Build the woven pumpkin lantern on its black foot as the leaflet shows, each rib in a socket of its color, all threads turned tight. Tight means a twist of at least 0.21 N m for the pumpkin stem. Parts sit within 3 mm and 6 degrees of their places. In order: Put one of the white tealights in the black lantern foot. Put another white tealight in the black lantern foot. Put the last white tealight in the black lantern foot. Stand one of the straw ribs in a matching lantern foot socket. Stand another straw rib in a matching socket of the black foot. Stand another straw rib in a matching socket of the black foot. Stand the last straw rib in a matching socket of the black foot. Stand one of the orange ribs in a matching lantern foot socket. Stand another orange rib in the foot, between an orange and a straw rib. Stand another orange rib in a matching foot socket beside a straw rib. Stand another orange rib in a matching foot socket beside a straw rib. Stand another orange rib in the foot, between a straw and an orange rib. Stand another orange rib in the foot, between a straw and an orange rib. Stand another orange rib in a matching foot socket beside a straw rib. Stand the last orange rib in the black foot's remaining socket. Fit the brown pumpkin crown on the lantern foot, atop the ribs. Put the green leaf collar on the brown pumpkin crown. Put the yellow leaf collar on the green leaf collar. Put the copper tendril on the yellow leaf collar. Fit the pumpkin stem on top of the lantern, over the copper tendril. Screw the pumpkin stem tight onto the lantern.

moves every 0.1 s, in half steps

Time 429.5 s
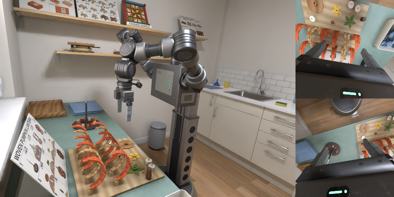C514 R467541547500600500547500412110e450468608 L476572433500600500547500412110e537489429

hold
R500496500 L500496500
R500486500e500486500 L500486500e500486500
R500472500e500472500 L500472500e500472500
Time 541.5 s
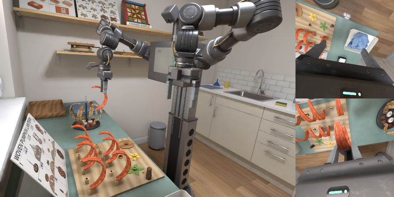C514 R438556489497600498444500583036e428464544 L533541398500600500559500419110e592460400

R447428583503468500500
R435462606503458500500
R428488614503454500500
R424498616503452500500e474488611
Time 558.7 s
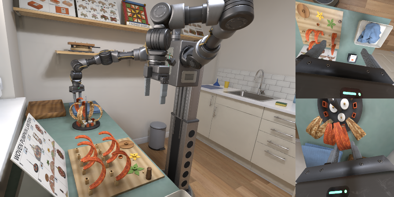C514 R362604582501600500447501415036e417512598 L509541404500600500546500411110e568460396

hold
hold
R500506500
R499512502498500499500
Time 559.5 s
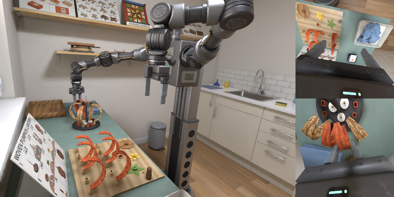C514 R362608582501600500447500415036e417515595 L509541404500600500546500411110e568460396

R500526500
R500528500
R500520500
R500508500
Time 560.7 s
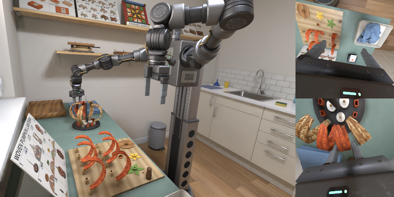C514 R362613582501600500447501415040e418520592 L509541404500600500546500411110e568460396

R500442500500498500500
R501422498500496500500
R504422475500476500513
R511440435500440500500
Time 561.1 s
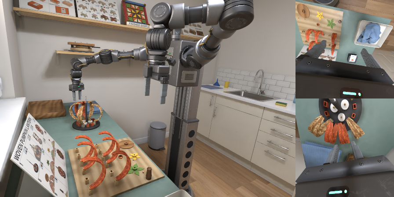C514 R362599580501600500452500412040e416509599 L509541404500600500546500411110e568460396

R515466400500410500500
R518486387500396500500
R522498388499394502500e505480432
R527502391499394502500e503478434
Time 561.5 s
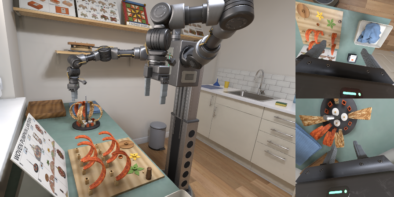C514 R366595559500600500519500402053e416504587 L509541403500600500546500411110e568460396

R534502395499392502500
R542502401500392500500
R546496399500392500500
R552502404502392501500e512496446
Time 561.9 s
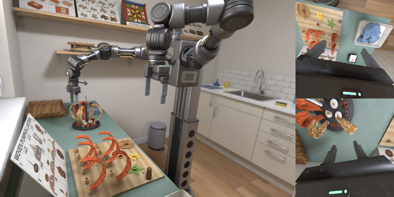C514 R374595538500600500582500443053e419500574 L509541404500600500546500411110e568460396

R561502406500392503500e512494456
R568500413499394502500e511490463
R574498416500392500500e513484454
R582504425502394501500
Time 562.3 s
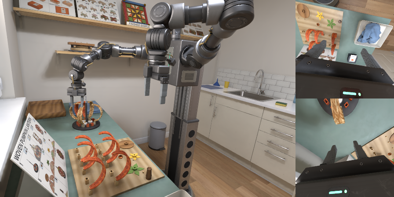C514 R388595520499600499599501516053e422498565 L509541404500600500546500411110e568460396

R589500422502392501500e513486457
R596498426502390501500
R603502431502392501500
R609502436502392501500
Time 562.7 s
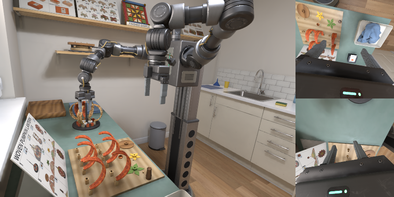C514 R408596505498600499559502581053e426494556 L509541404500600500546500411110e568460396

R608500440502398501500e527488450
R608500443502402501500
R591500452502418501500
R571502464503436500500
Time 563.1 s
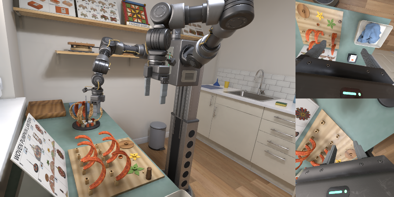C514 R427596495497600499501501600053e432491545 L509541404500600500546500411110e568460396

R540500478500462500500
R519500492500482500500
hold
hold
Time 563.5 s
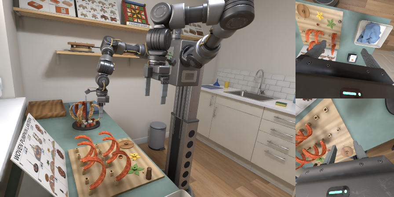C514 R435596491497600499477500597053e435490542 L509541404500600500546500411110e568460396

hold
hold
B500500501
B500500510
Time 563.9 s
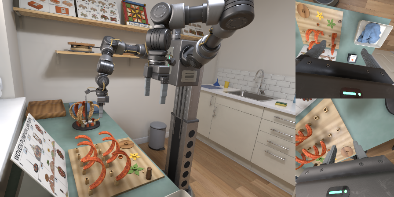C514 R435596491497600499477500597053e434490542 L509541404500600500546500411110e568460396

B500500526
R501500498 L503500500 B500500544
B500500558
R507498495 L508500496 B500500566
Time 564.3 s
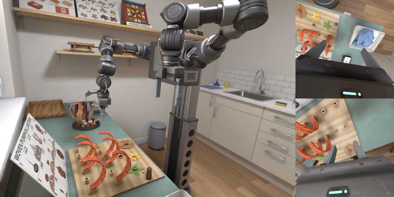C514 R441596478497600499467500594053e436491529 L524541400500600500555500416110e584460398

R505498497 L507500498 B500500567
B500500560
B500500548
B500500532
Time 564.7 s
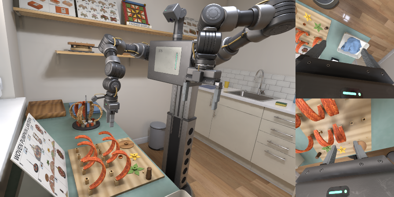C514 R456596459497600499451500587053e442491508 L552541396500600500569500427110e611460405

R495500503 L493498502
R495500503 L492498501
hold
hold
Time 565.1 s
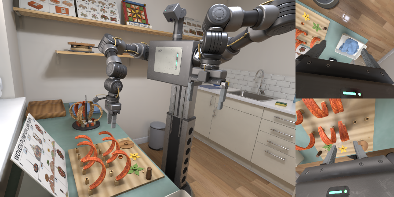C514 R457596457497600499449500586053e442490506 L554541396500600500570500429110e613460406

hold
hold
R502522501
R499548502
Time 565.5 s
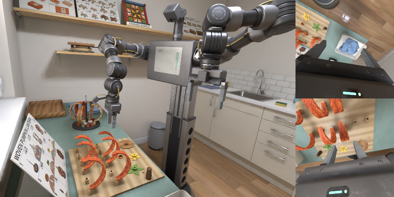C514 R458597457497600498449500586053e442491506 L555541396500600500570500429110e613460406

R499570502e504564495
R497572500e503570500
R499562502
R500544500
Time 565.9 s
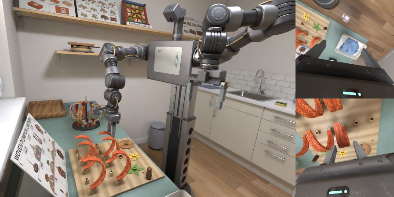C514 R457610457498600499449500586053e443504505 L554541396500600500570500429110e613460406

R500520500
R502508501
hold
R500500500500500500460
R499500502500500500460
R500500500500500500460
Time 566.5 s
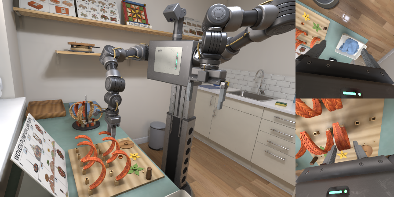C514 R457614457497600499449500586053e444506505 L554541396500600500570500429110e613460406

hold
hold
R500498503500500500460
R499500502500500500490
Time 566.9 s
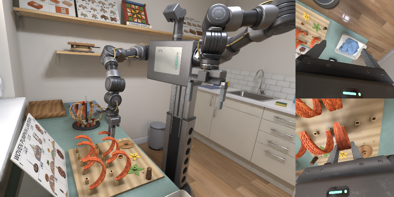C514 R457614457497600498449500586036e444506505 L554541396500600500570500429110e613460406

R499500502500500500490
R500500500500500500490
hold
hold
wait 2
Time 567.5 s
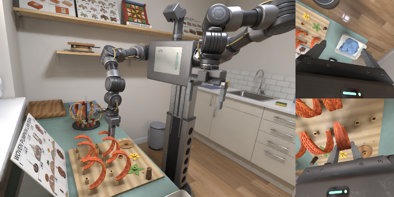C514 R457614457497600498449500586036e444507505 L554541396500600500570500429110e613460406

R499480502
R499458502
R499436502
R502424501
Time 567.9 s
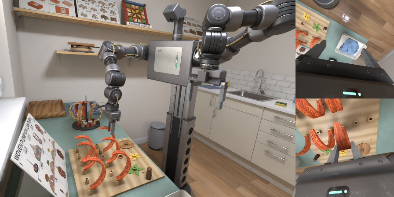C514 R457605457497600498449500586036e442501506 L554541396500600500570500429110e613460406

R500402500
R500380500
R500364500e492400519
R498364506501498498500e497396523
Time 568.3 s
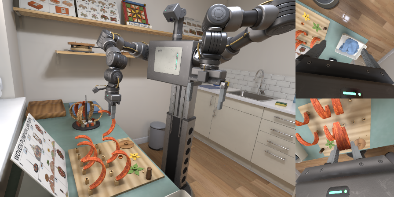C514 R457580457497600498449500586036e439484509 L554541396500600500570500429110e613460406

R479380530503488500500
R456406559503478500500
R434450588501468498500
R419482607501462498500
